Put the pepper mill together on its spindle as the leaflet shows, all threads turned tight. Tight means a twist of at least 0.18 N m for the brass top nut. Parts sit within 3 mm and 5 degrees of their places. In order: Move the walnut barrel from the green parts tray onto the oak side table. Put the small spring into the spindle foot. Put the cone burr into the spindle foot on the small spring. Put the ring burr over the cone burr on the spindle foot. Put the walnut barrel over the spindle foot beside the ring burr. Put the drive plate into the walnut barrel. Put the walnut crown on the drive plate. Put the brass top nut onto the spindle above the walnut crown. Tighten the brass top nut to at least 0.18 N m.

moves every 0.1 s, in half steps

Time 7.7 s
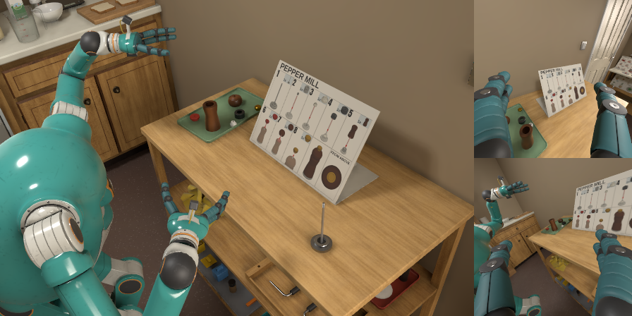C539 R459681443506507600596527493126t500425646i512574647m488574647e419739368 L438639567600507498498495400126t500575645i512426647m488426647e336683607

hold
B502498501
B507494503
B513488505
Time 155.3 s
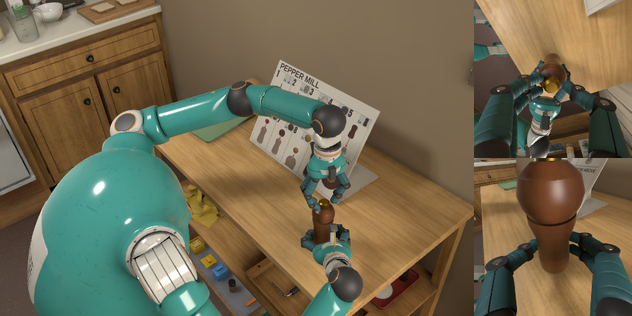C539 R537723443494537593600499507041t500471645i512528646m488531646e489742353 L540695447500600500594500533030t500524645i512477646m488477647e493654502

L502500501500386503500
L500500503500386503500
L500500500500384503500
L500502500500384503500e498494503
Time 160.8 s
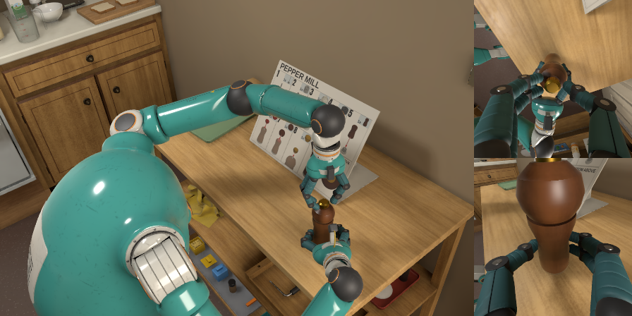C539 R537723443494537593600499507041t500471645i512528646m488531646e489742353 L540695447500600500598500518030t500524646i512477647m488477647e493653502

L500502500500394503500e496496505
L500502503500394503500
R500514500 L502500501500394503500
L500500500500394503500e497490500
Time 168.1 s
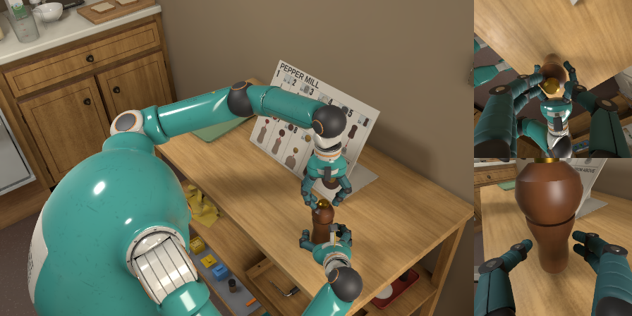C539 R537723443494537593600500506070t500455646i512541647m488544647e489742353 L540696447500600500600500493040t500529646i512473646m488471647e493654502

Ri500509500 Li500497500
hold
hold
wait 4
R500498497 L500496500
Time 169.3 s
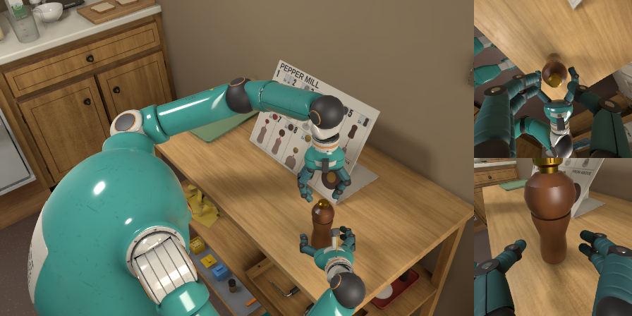C539 R538720436494537593600499506084t500448646i512550647m488550647e489741350 L538688448500600500600500493045t500531646i512469647m488469647e492651502

R503476445 L461450519e486458532
R503476442 L450456523e482456544
R503478445 L447468525e480458547
R504480451 L448478523
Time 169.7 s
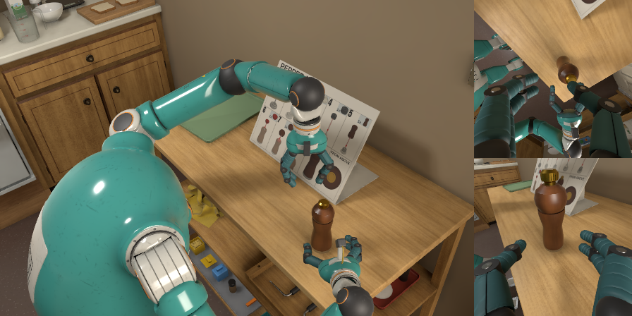C539 R538715424495537593600499506084t500448646i512550647m488550647e487737344 L527680453500600500600500493045t500532646i512469647m488469647e488642511

R502484457 L452486521
R502488467 L462492517
R502490477 L473496513
R502494484 L481498508
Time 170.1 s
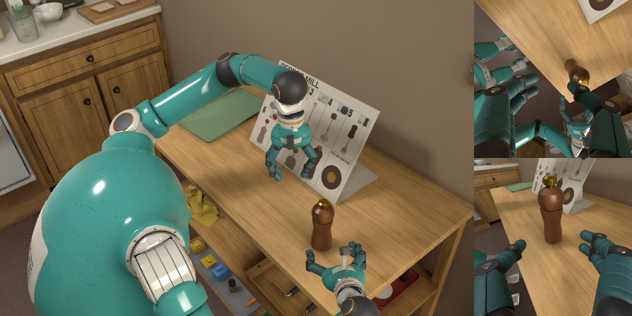C539 R539712418494537593600500506084t500448646i512550647m488550647e487735341 L520678456500600499600500493045t500532646i512469647m488469647e486640518

L489498504
R500500497 L497498500502500501500
L500500500
hold
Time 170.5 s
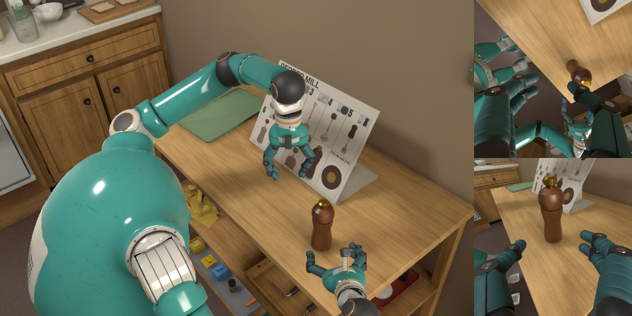C539 R539712417494537593600500506084t500448646i512550647m488550647e486735340 L519678456500600500600500493045t500532646i512469647m488469647e486640519

hold
hold
hold
hold
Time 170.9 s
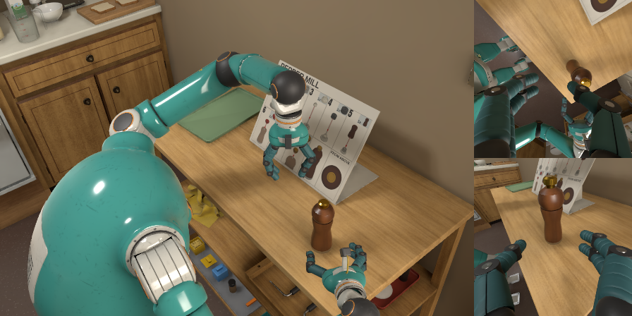C539 R539712417494537593600500506084t500448646i512550647m488550647e486735340 L519678456499600500600501493045t500532646i512469647m488469647e486640519

hold
hold
hold
hold
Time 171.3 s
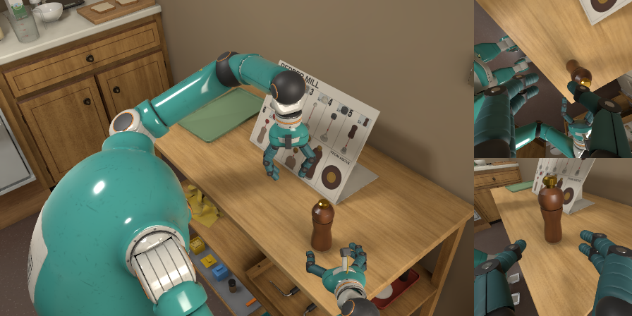C539 R539712417494537593600500506084t500448646i512550647m488550647e486735340 L519678456499600500600501493045t500532646i512469647m488469647e486640519

done
